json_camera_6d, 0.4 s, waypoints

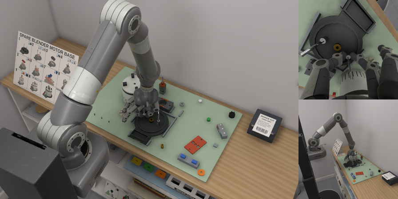R -24 70 1494, -7 69 72, -99 0 -11, 7, tips 0 -17 175, 30 96 176, 0 13 178, -30 94 177. Base. Camera 1197, -2 -68 -73
{"arm": {"position": [-0.024, 0.070, 1.494], "rotation": [0.076, 0.721, -0.689, -0.994, 0.004, -0.105], "gripper": 0.007, "thumb": [0.000, -0.017, 0.175], "index": [0.030, 0.096, 0.176], "middle": [0.000, 0.013, 0.178], "ring": [-0.030, 0.094, 0.177]}, "base": [0.000, 0.000, 0.000]}

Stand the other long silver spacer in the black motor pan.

{"arm": {"position": [-0.024, 0.067, 1.491], "rotation": [0.076, 0.721, -0.689, -0.994, 0.004, -0.105], "gripper": 0.014, "thumb": [0.000, -0.021, 0.176], "index": [0.030, 0.096, 0.176], "middle": [0.000, 0.017, 0.178], "ring": [-0.030, 0.094, 0.177]}, "base": [0.000, 0.000, 0.000]}
